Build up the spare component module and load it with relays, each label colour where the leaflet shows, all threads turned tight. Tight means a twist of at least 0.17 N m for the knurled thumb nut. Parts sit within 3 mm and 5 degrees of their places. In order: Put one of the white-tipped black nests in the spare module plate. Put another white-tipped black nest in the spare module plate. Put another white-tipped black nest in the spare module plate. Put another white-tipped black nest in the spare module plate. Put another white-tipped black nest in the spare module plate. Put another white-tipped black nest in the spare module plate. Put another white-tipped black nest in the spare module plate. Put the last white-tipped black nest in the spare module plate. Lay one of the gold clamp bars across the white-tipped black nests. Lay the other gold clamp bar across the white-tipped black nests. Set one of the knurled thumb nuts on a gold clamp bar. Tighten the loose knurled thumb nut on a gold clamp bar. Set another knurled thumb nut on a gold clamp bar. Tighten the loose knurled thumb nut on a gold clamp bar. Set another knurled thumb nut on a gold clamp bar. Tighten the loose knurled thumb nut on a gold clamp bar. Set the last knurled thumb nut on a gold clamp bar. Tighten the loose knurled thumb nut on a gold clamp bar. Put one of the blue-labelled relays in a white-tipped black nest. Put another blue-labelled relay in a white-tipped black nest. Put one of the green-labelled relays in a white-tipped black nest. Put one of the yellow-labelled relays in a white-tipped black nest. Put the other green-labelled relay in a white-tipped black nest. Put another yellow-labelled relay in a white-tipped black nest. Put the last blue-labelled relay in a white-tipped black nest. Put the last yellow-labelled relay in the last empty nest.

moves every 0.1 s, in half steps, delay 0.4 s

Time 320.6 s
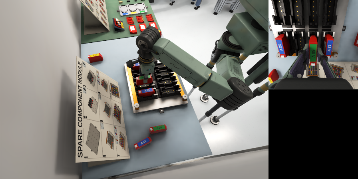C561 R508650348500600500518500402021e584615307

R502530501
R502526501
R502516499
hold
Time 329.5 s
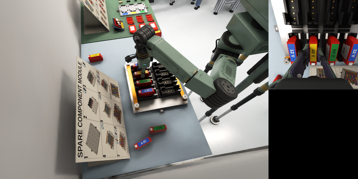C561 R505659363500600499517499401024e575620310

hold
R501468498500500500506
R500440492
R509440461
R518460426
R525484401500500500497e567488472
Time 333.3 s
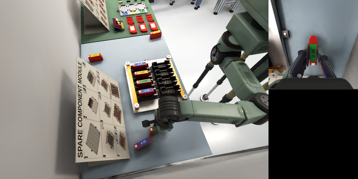C561 R523670290500600500519500402021e612626296

R500500500500500500490
hold
hold
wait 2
R500468500
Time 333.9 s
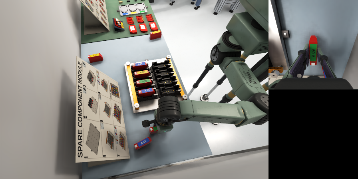C561 R523670290500600500519500402021e612626296

R500436500
R501414502
R502414509
R505424539
R513442575
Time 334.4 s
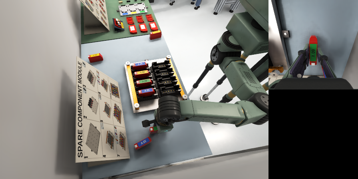C561 R523668290500600500519500402021e612625297

R519466597
R520482610
R520490616
R522490617
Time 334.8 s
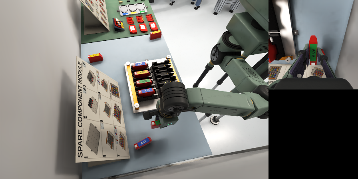C561 R524650294499600500519500402021e610616300

R522490615e491486508
R522490615e478496504
R520490614e468498503
R520490616e465484513
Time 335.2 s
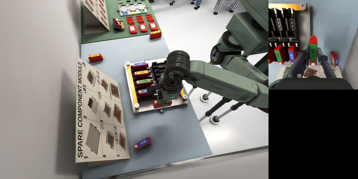C561 R528645317499600499519499402021e613611302

R520490616
R519494612
R516514588e454504507
R512536560e456530493
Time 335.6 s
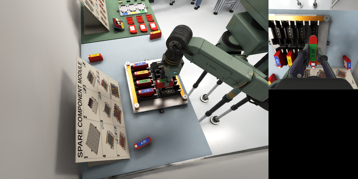C561 R533642342500600499519499402021e610608303

R504544528e476528491
R502538509
R501522502
R500508500
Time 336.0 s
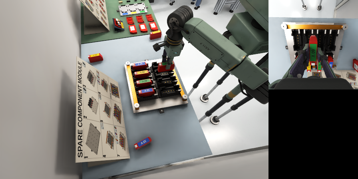C561 R537642365500600499519499402021e602604307

hold
hold
hold
R496510499498502499500
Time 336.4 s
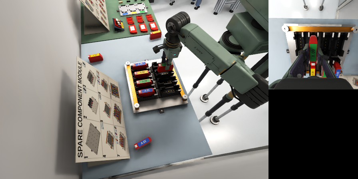C561 R537650369500600500519500402021e599608305

R494522498
R496528501500502500500
R500530500
R500532500
R502530501
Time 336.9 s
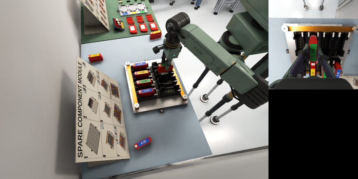C561 R537651369500600500518500402021e598608305

R502516501
R500504500
R500504500
hold
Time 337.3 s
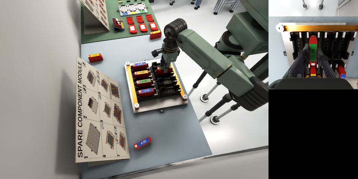C561 R537657369500600500517500402021e598611304

hold
R500502500498500499510
R500500500498500499508
R500500500500500500500
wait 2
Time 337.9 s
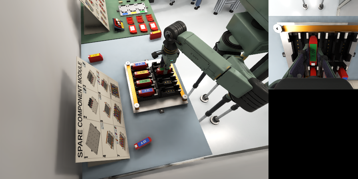C561 R537659369500600500518500402021e598612304

hold
hold
R499468502500500500506
R500438508
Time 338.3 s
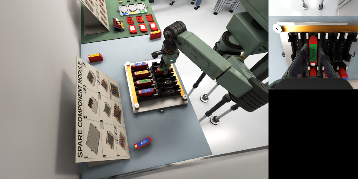C561 R537659369500600499518499402029e598611304

R498440541500498500500e474466526
R498460577500496500497e435482531
R495484601e410494538
R496502613500496500500e400498550
R497508616500494500500e391508558
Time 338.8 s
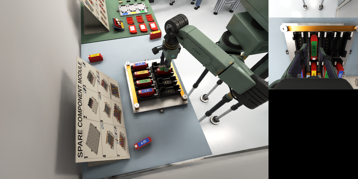C561 R537651370500600500518500402035e598608305

R496510618502494501500e395508567
R495510617502496501500e400510577
R496510620502496501500e409506588
R495510615502494501500e416512592
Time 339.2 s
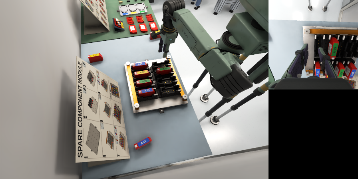C561 R536648393500600499521499402032e580606314

R495510615502494501500e427504597
R496510618502496501500e438502603
R495510615502496501500e442516606
R496516613502496501500e452516605
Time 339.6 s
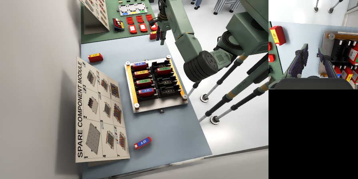C561 R535650419500600499525499403032e558607331

R495522601502496501500e471504591
R497534568e481508557
R499542533
R497530510
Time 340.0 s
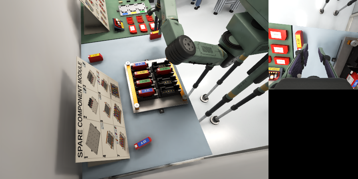C561 R534652445501600499528499404032e543609354

hold
hold
R500500500
hold
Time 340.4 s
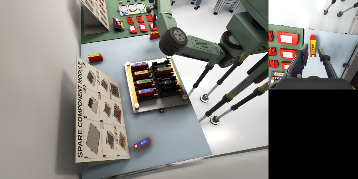C561 R534660457501600499529499404032e538611369

R500500500500498500500
hold
hold
R498522499
R497544497
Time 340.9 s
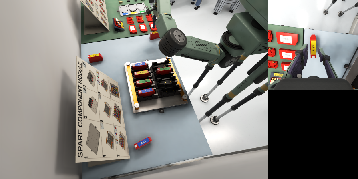C561 R533660458500600500529500404032e537611368

R497548497
R500540500502500501500
R500524500
hold
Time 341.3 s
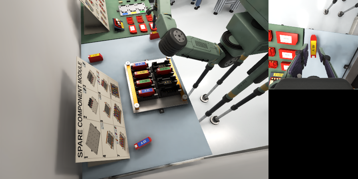C561 R533662458500600500530500405032e537612368

hold
R500498500500500500481
hold
hold
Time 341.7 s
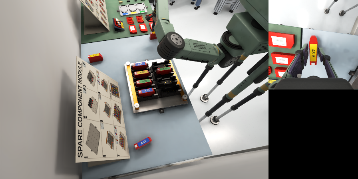C561 R533670457500600500530500405032e536615367

hold
hold
hold
hold
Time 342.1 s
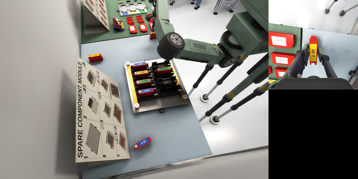C561 R533670457500600500530500405024e536615367

hold
R500500500500500500490
hold
hold
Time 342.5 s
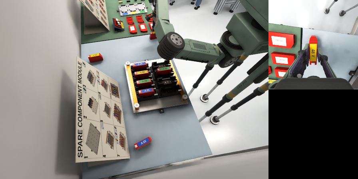C561 R533670457500600500530500405021e536615367

hold
hold
R501468484
R501440461
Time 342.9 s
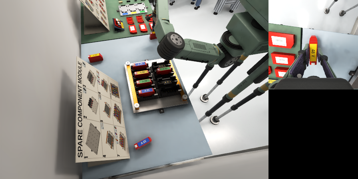C561 R533670457500600500530500405021e536615367

R501438427500504500500e526484435
R501452398498506499500e531498409
R501460384498506499500e538504399
R502462380498506499500e545508398
R502462382498506499500e551512405
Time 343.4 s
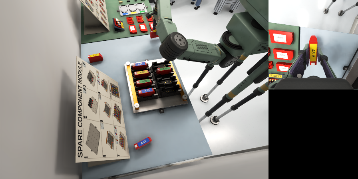C561 R533662451500600501530501405021e538613363

R500462381498506499500e555514412
R500462379499506498500e565508415
R502462382499506498500e580490419
R502462380498506499500e591484425
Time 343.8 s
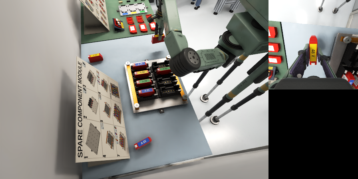C561 R534653426499600501525501403021e546613342

R502468388498506499500e589486439
R499496412498504499500e574494453
R499526441498502499500e558496467
R500540473498502499500e535500479
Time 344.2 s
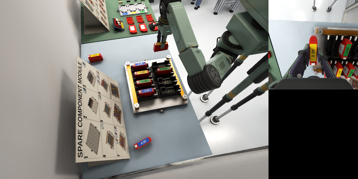C561 R534644400500600501521501402021e562615322

R501540490
R501524498
R500508500
hold
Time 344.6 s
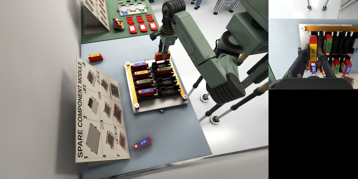C561 R534646383500600500518500402021e578613311

hold
hold
R498510501
R498520501498500499500
R498528501
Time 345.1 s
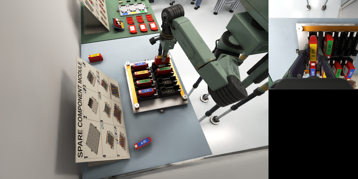C561 R534650383500600500518500402021e580615309

R500530500
R501532498
R501530498
R502516501
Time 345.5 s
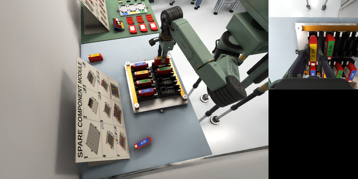C561 R534653383500600499518499402021e580615309

hold
R500504500
hold
hold
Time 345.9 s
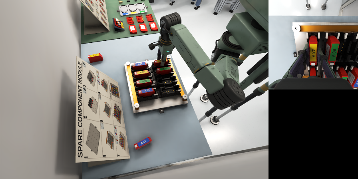C561 R534659383500600499518499402021e580618308

R500502500500500500510
R500500500500500500508
hold
hold
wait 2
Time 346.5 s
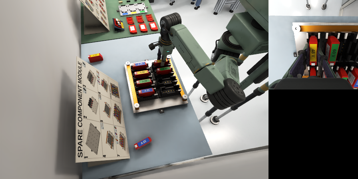C561 R534659383500600500518500402024e580618308

hold
R499464498500500500506
R497432489
R488438455500496500500
R476466414500492500497
R467488386500492500500e562502473
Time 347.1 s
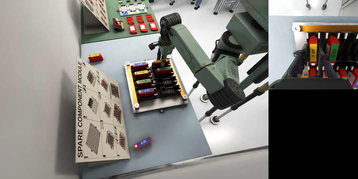C561 R534659383500600500518500402029e580618308

R468502382500492500500e571488479
R467506378498490499500e558498482
R465508377498492499500e538512484
R464510375499492502500e540496491
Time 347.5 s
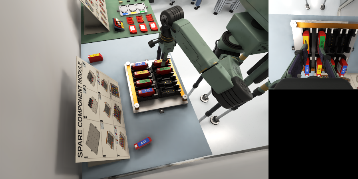C561 R531647373500600500521500402035e585616306

R465510377499490502500e533492495
R466508375498490501500e512504495
R464510375498490501500
R465510379498492501500
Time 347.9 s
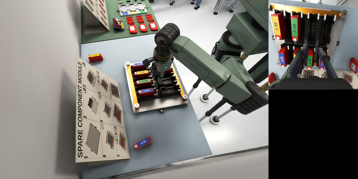C561 R524648346501600500527500404032e597616302

R466510375498492501500
R464510377498490501500
R465510379498490501500
R466512383498492501500
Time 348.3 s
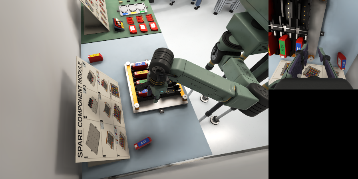C561 R517650319500600501534501406032e601617301

R468520390498492501500
R477536424
R486546463496498501500
R492532483
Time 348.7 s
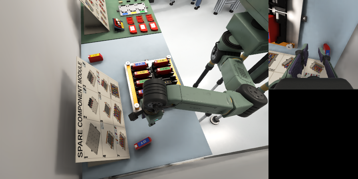C561 R509652292500600501540501409032e595619302

hold
hold
R500500500
hold
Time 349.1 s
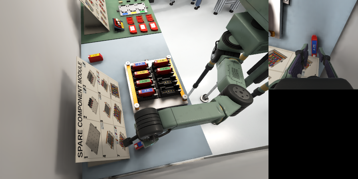C561 R505658275500600501544501410032e587622303

hold
hold
R500522500
R500544500502498499500
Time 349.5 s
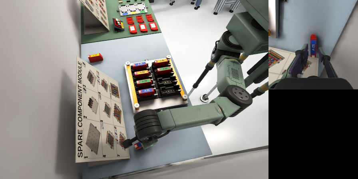C561 R505660274500600500544500410032e587623303

R500550500
R500540500500500500500
R500522500
hold
hold
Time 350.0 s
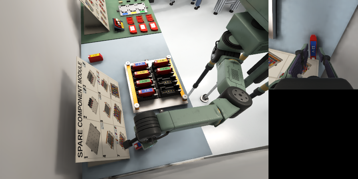C561 R505665274500600500545500411032e587625302

R500500500500500500481
hold
hold
hold
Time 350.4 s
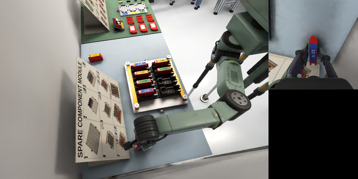C561 R505670274500600500545500411032e588628301

hold
hold
hold
hold
